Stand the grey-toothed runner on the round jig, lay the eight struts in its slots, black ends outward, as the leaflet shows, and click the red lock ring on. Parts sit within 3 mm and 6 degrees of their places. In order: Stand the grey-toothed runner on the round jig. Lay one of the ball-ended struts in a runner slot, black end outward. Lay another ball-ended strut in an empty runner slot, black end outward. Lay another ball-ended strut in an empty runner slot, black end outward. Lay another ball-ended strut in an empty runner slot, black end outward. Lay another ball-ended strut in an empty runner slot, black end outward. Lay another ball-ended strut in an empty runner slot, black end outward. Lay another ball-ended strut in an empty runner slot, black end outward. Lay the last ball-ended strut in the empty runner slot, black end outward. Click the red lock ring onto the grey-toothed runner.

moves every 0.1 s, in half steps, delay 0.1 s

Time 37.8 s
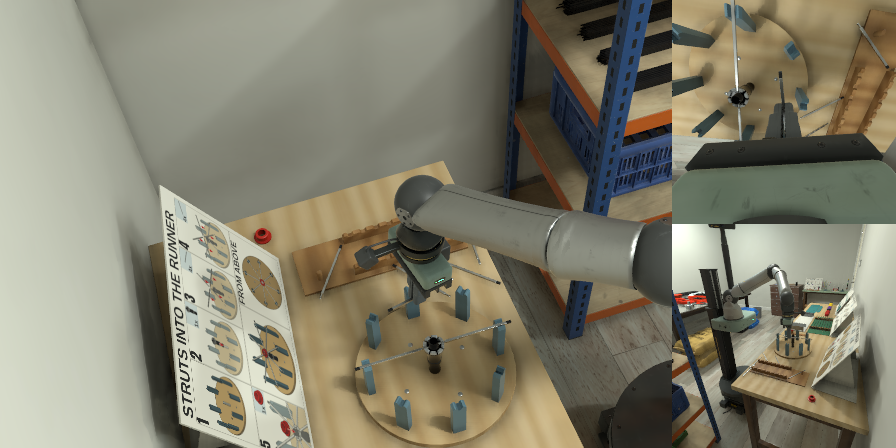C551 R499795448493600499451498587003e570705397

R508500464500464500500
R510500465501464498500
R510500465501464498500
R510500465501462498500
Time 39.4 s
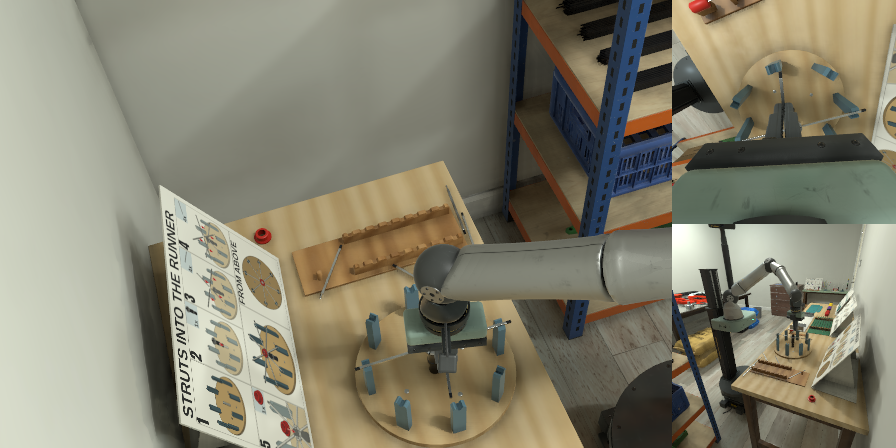C551 R508796417500600496400500491003e582696391

R507510477501474498500
R502512484501484498500
R501512492500492500500
R501510496
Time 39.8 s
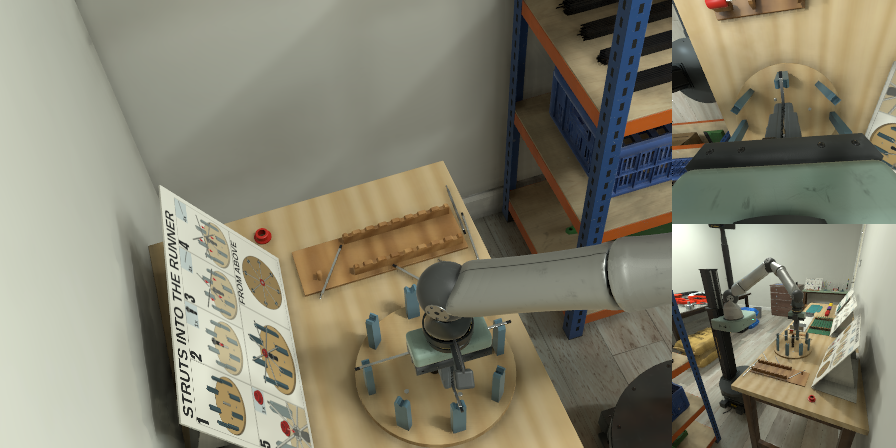C551 R509798412501600497403500475003e583695390

hold
hold
hold
R500500500500498500500
hold
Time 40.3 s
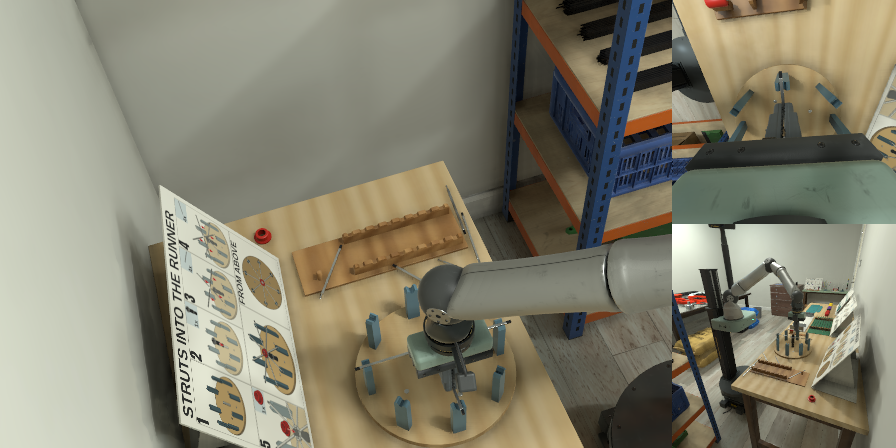C551 R509799412501600497403500474003e583696390

R500500500500500500500
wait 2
R499510504
R498518506
R499518504e491514494
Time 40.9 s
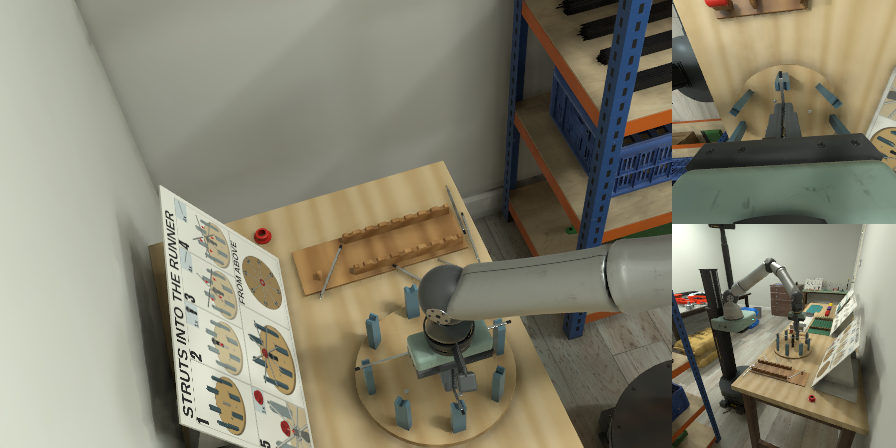C551 R509800412501600497403500474003e583696390

R500512500
hold
R500502500
hold
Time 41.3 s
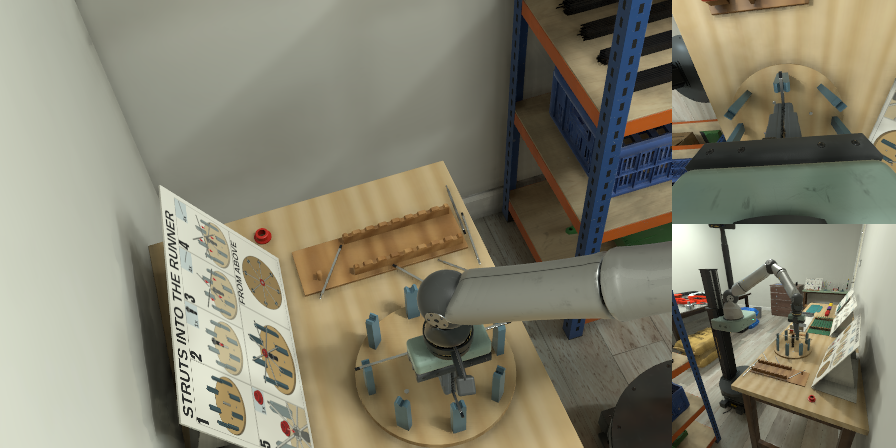C551 R509803412501600497403500474003e582698389

hold
R500500500500500500515
R500500500500500500508
hold
hold
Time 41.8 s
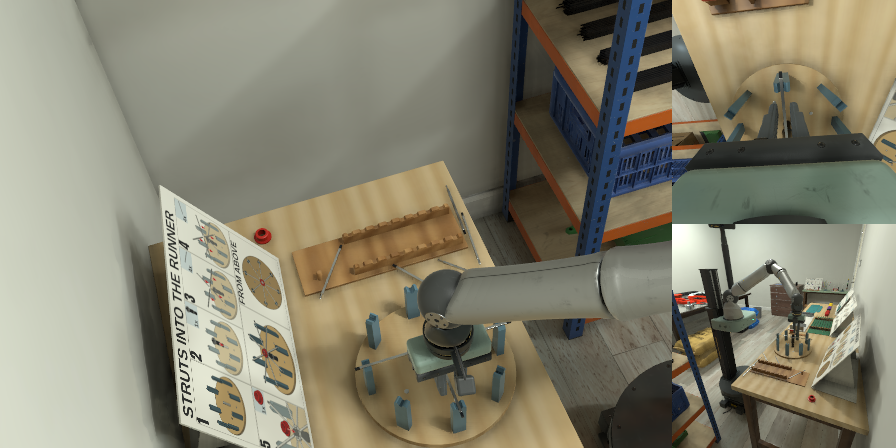C551 R509803412501600496403500474011e582698389

R495490507500502500500
R490470515500504500500
R477462536498510499500
R460472564496516500500
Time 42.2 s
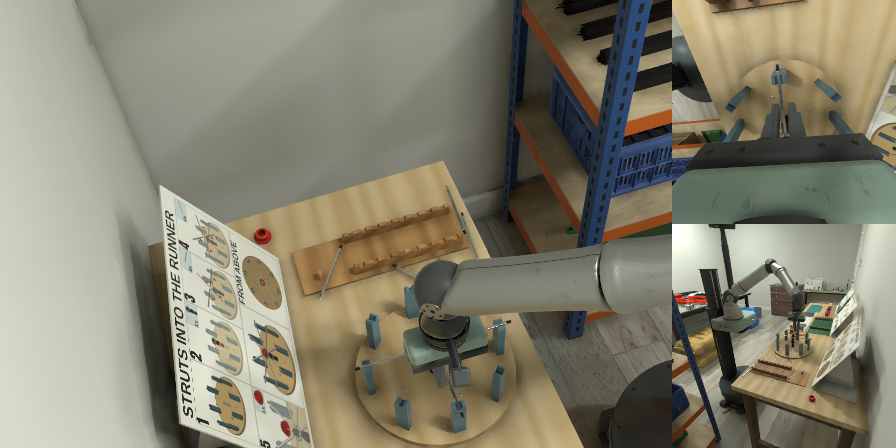C551 R507798415501600496403500476011e582697390

R446486582494518500500
R444496585496520500500e441528550
R444502585496520500500e443534551
R444506585496520500500e443534557
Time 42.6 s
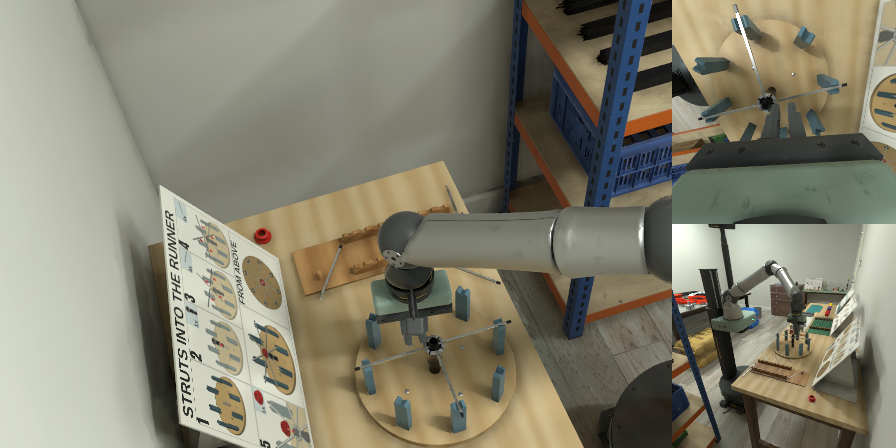C551 R495796433500600493400500491011e571700400

R444508587495522502500e444536564
R444508585495522502500e449536568
R444508585496520500500e451542573
R444508587496520500500e454546577
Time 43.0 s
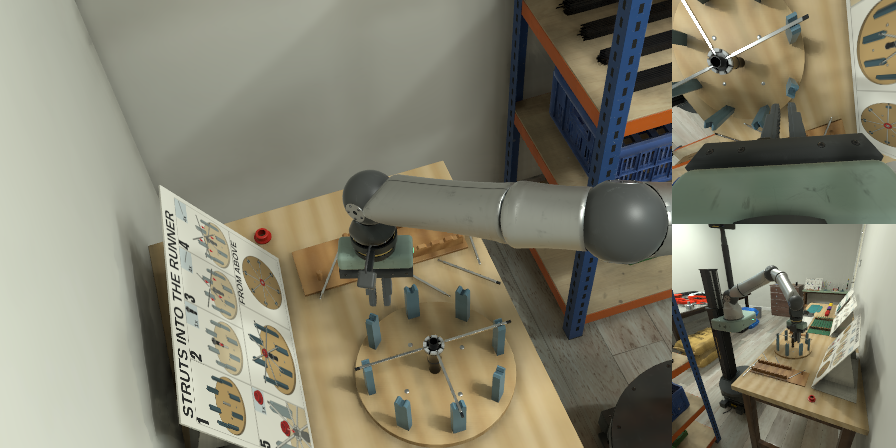C551 R482797452498599489400499507011e559708414

R444512587495520502500e457550582
R444516585495520502500e463554588
R448526583495520502500e468560591
R450536577495518502500e471572594
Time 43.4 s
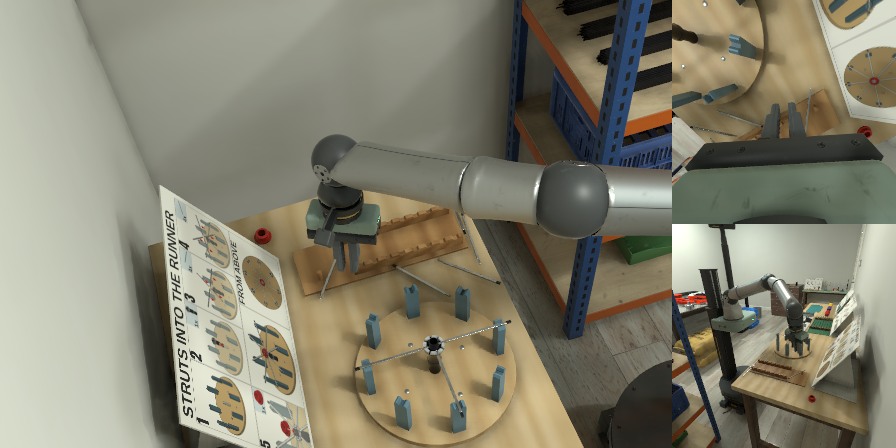C551 R470800471497599486403500523011e549719432

R458546563496514500500
R473556541497510501500
R486550518499506502500
R494534504
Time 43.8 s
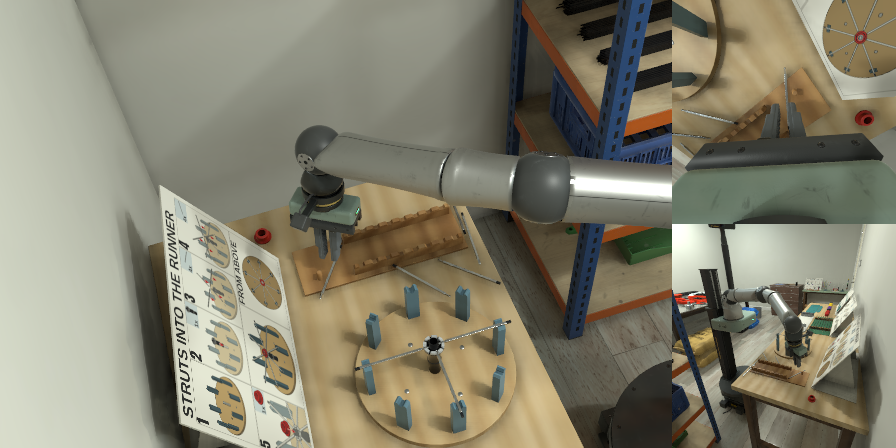C551 R462811483495598483405501532011e544735451

R497520501
R500510500
hold
hold
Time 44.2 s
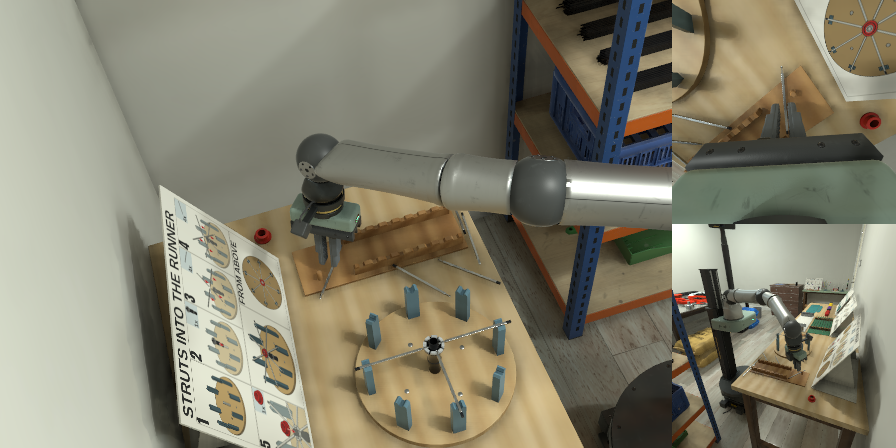C551 R462815483495598484405500532011e544738452

hold
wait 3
R499520502
R499540502
R499538502
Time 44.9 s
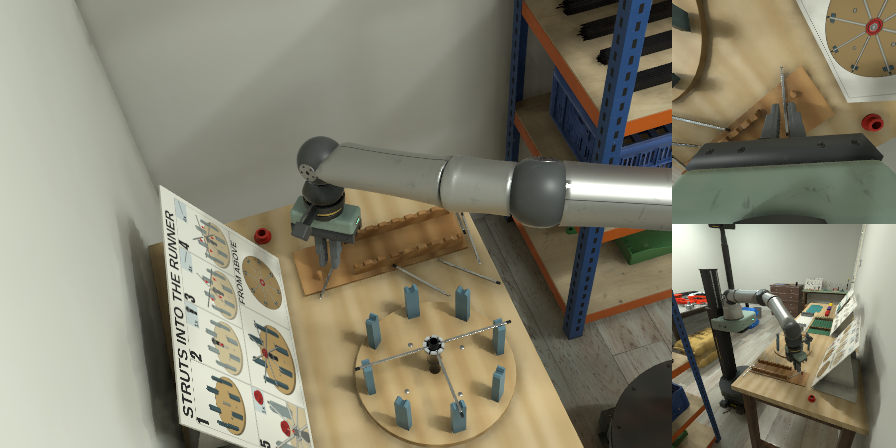C551 R462818483495598484405500532011e544739452

R499524502
hold
R500504500
R501502498500500500489
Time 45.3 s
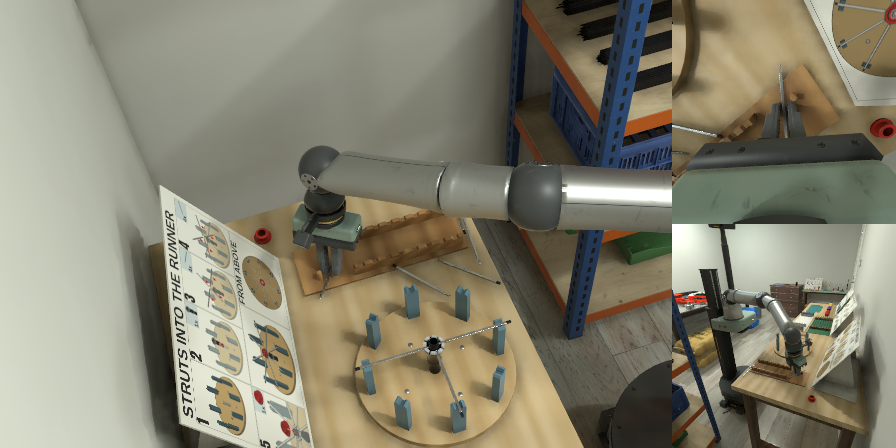C551 R461822483495598484405500532011e543743454

hold
hold
hold
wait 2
R500478500
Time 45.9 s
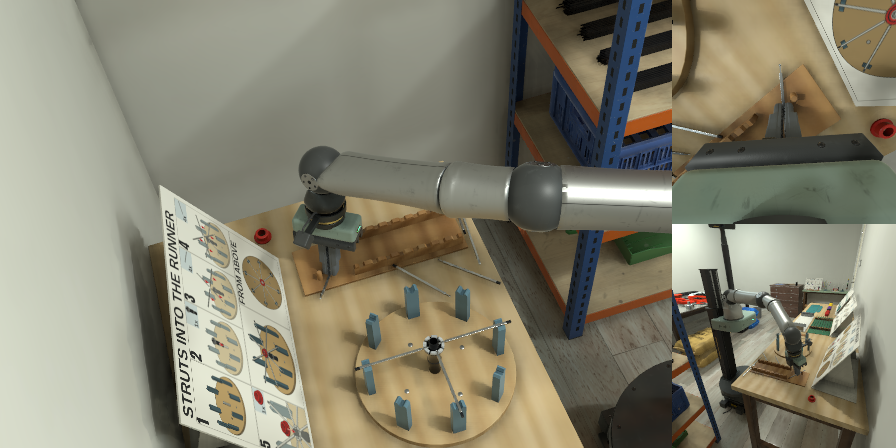C551 R462822483494599484405500532003e543743453

R503452499
R510426491500496500500
R518418481500490500500
R534424464500484500500e514426439
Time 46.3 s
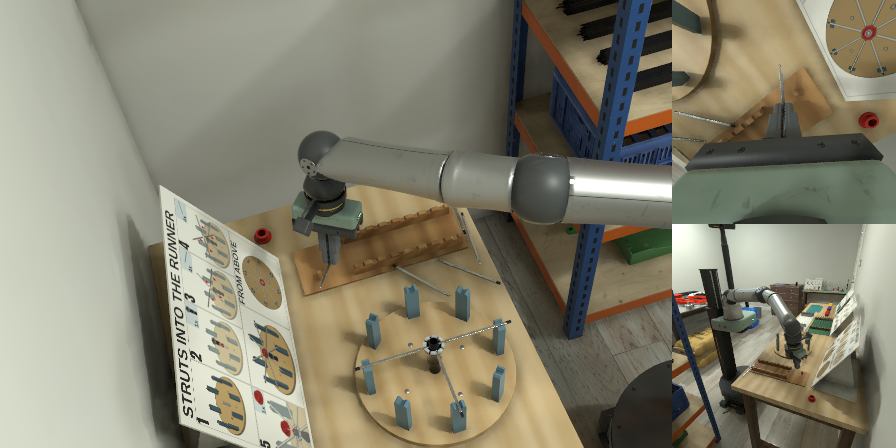C551 R463810482494598483405500530003e544736451

R552442452501478498500
R560460440501472498500
R566474436501468498500
R570486433501468498500
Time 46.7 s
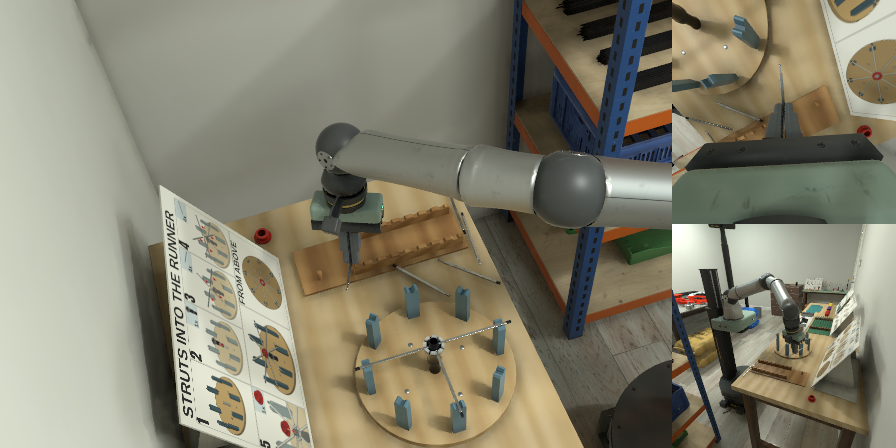C551 R475799471497598483401499512003e549719436

R570492433501468498500
R567496434500468500500e538456438
R564500437500470500500
R556500447501474498500
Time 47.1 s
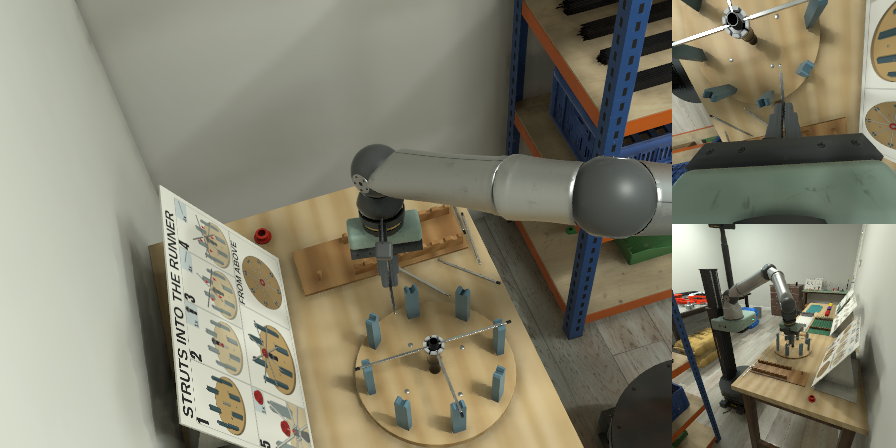C551 R490797456501598483401499488003e557706421

R544500459501480498500
R527504474501488498500
R514506486501492498500
R505504493498496499500
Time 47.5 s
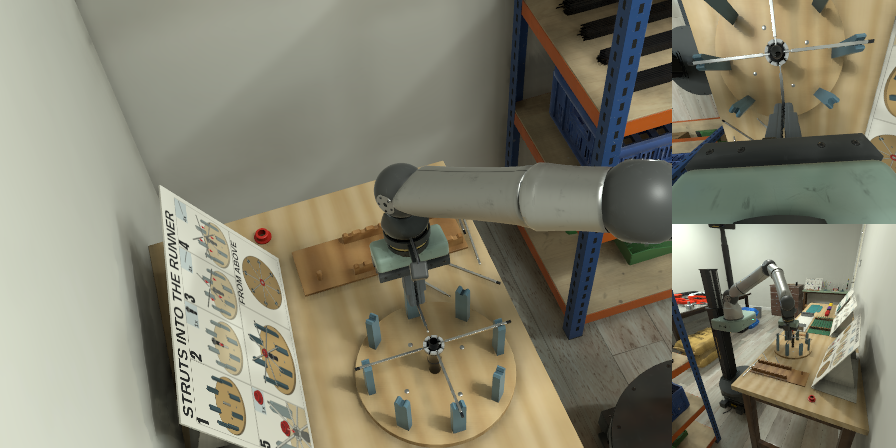C551 R499798449504599484403500475003e564700414

R501502496
hold
R501500498
hold
R500500500
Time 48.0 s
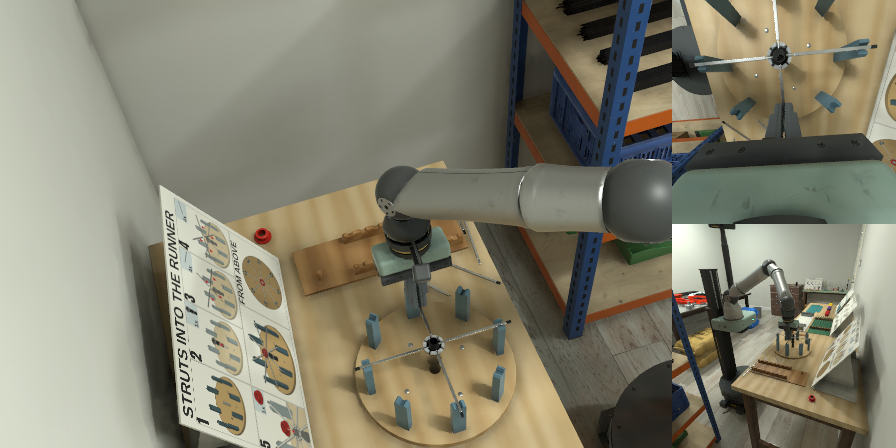C551 R499798448505598483403500474003e564699414

hold
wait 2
R501510498502500501500
R501518498
R499518497
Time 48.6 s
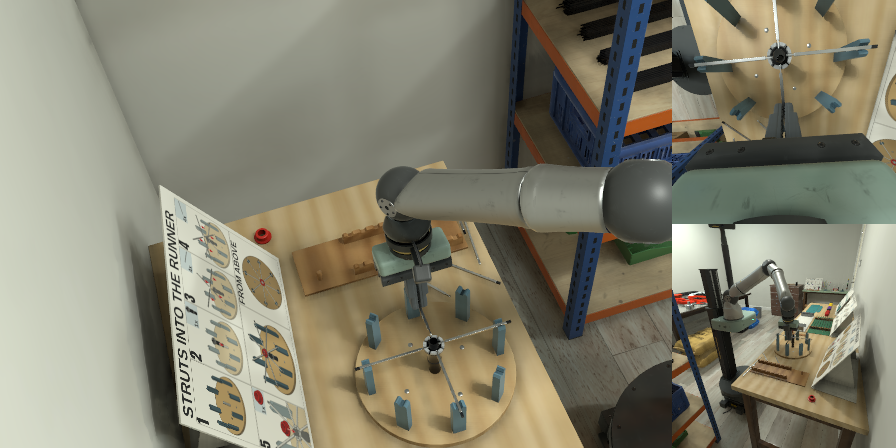C551 R499799448504599483403500474003e564700414

R500512500
R500506500
hold
hold
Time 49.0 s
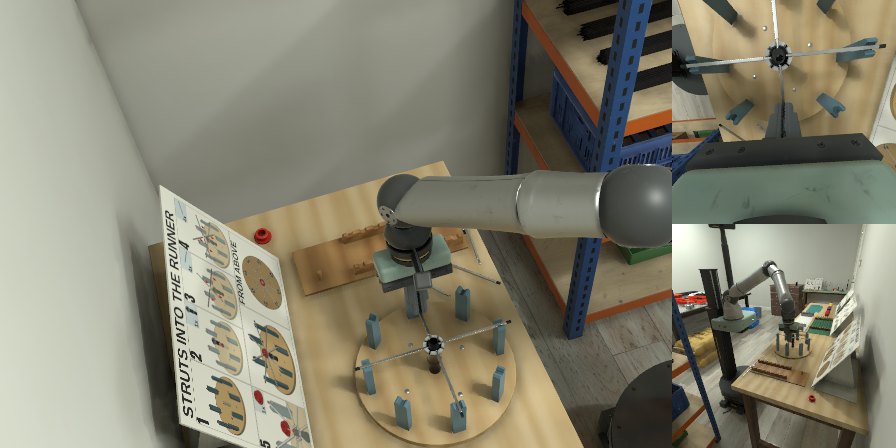C551 R499802447504599484403500474003e563701413

R500500500500498500514
R500500500500498500508
hold
hold
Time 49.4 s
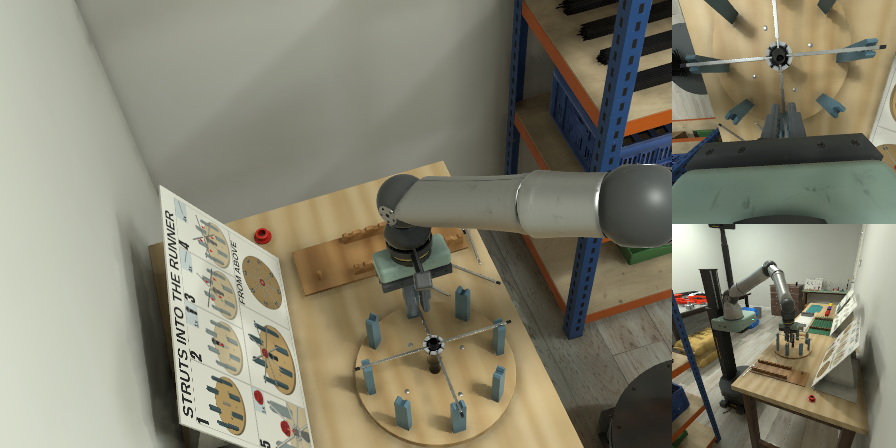C551 R499802447504599484404500473011e563701414

R500488504500498500500
R501468513502492501500
R502464529502482501500
R500478543502472501500
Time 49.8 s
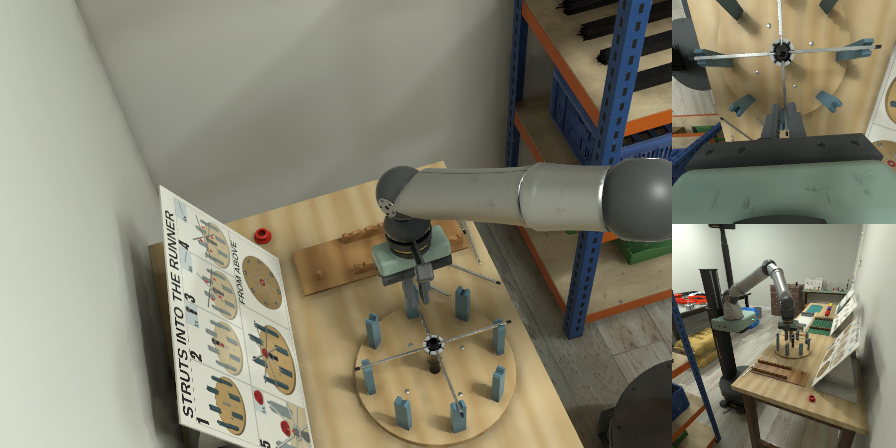C551 R499797449505599485405500469011e564699414

R498496553502466501500e484506528
R500506558502462501500e482512529
R500514558502462501500
R500520558502464501500
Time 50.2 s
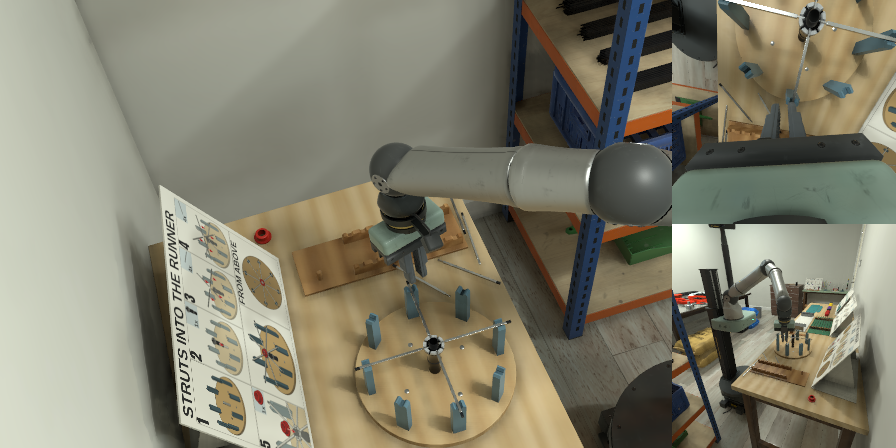C551 R499797461508599488417500444011e561699420

R499530556501464503500
R499542556501464503500
R500554548504470501500
R500562532502480501500
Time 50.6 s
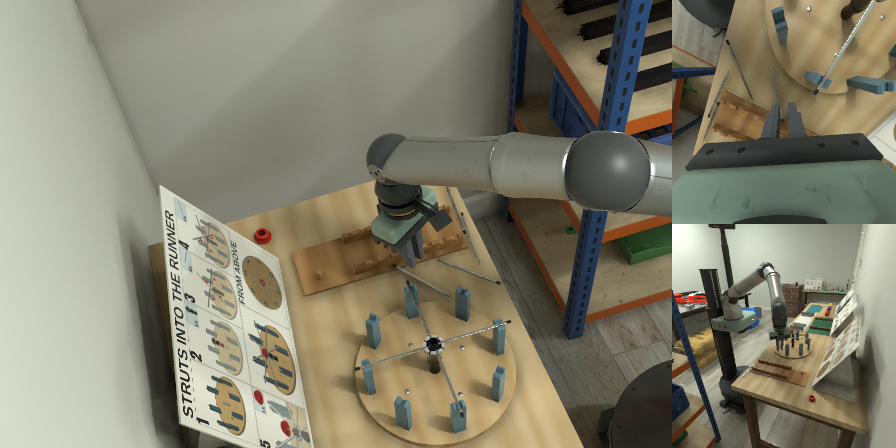C551 R499805474510599491435499424011e557703429

R500556515500488500500
R501538507
R500520500e494514493
R500510500
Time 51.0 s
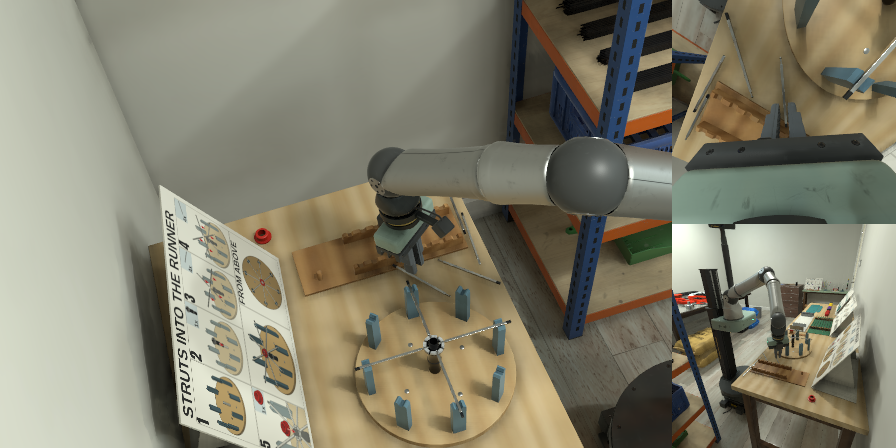C551 R499815477510599492441500419011e553709433

R498506499
hold
hold
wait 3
R500518500502500501500
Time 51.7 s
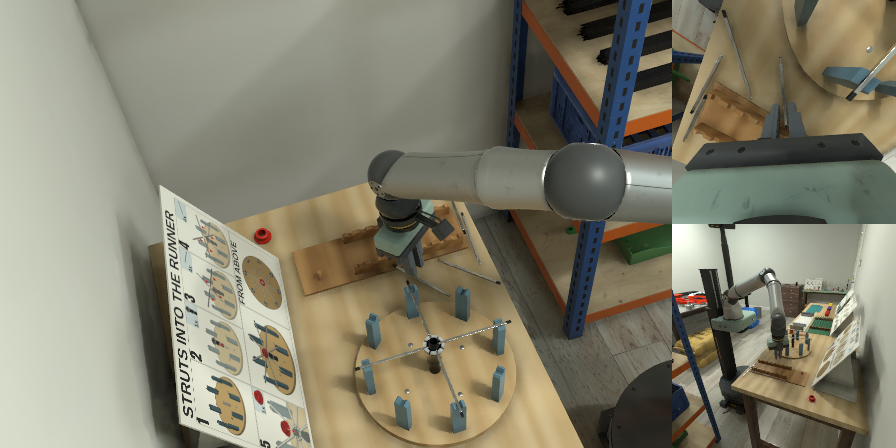C551 R499816477510599492441500419011e552711432

R499536502
R499536502
R499524502
hold
